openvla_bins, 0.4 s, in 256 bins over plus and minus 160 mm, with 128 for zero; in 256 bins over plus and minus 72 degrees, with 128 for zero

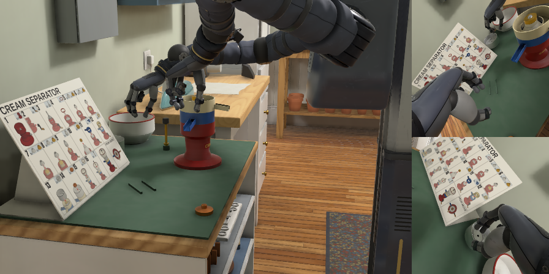R -207 -76 1613, -19 96 23, -87 -6 -49, 21, tips 15 29 125, 24 65 125, 7 65 125, -10 40 66, -22 39 60. L -45 -79 1267, 0 96 27, 79 16 -59, 39, tips 15 -19 124, 23 -74 125, 6 -74 125, -10 -41 66, -21 -40 59. Base. Camera 517, 0 -96 -27

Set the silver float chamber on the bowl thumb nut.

94 152 156 121 150 145 55 128 128 128 128 128 128 128 128 128 128 128 128 128 128 128 128 128 128 128 128 128 105 128 128 128 128 128 128 128 128 128 128 128 128 128 128 128 128 128 128
